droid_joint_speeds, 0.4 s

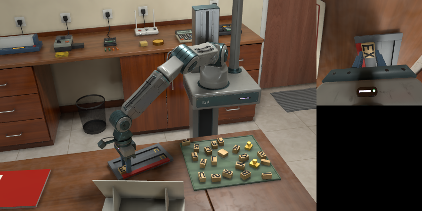R joints 31 69 -31 64 36 56 2, 509 -477 32, 0 0 -100, -92 -38 0, 35. Torso joints 526. Base. Camera 1616 -418 928, -87 7 -49, 11 99 -5

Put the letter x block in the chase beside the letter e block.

[0.00, 0.00, 0.00, 0.00, 0.00, 0.01, 0.00, 0.55, 0.000, 0.000, 0.000, 0.000]
